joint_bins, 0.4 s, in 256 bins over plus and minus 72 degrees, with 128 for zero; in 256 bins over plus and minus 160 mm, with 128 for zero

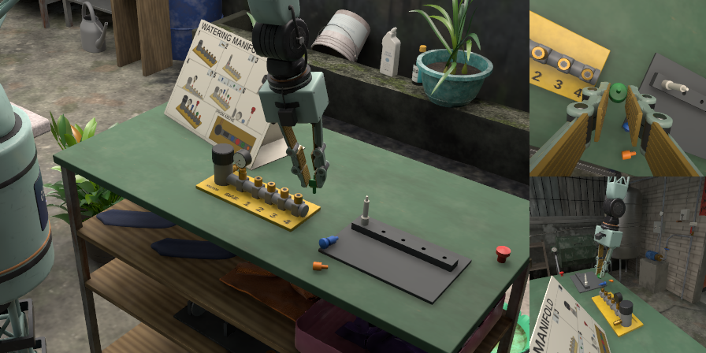R joints 9 44 125 -43 -3 -18, 720 -96 139, 24 0 -97, 77 -61 19, 24. Torso joints 255. Base. Camera 218 -1399 976, 25 82 -52, 96 -29 1

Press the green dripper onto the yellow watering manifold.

134 130 142 134 94 130 0 128 128 128 128
